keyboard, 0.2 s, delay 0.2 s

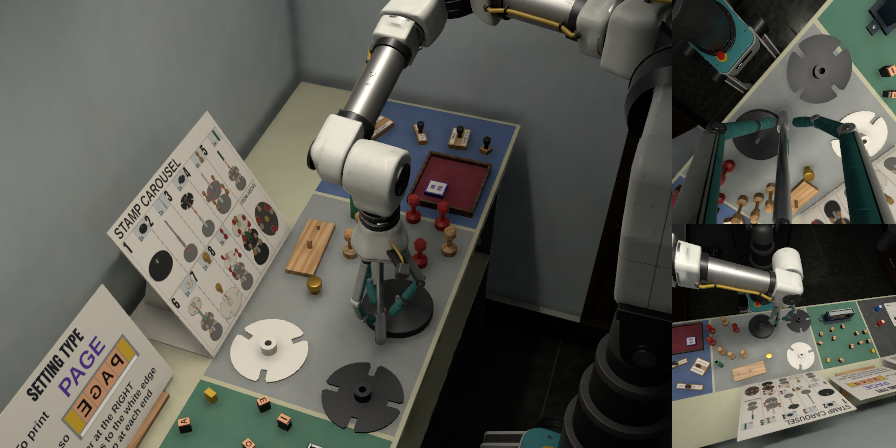R 27 1053 876, 0 100 0, -99 0 14, 30, tips 0 -21 199, 18 11 199, -19 11 199. Base. Camera 1140, -3 70 71, 100 4 0

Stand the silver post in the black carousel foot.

> f3 q7
